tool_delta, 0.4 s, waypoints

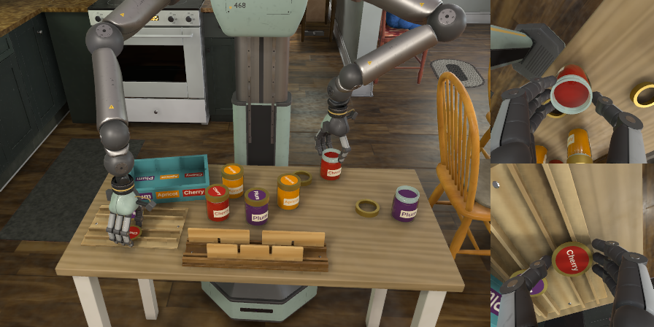R -342 876 984, -1 100 -4, -34 -5 -94, 64, tips 0 -41 145, 23 39 147, 0 40 147, -23 40 146. L 279 808 1285, 0 100 1, 56 1 -83, 60, tips 0 38 145, 23 -32 147, 0 -39 146, -23 -33 147. Base. Camera 1703, -1 55 84, 100 2 0

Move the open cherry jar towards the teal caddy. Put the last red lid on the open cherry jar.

R500500500500501500498t500501500i500500500m500498500r500499501 L499501482500500500482t500462487i500519495m500527495r500520494 B500500500
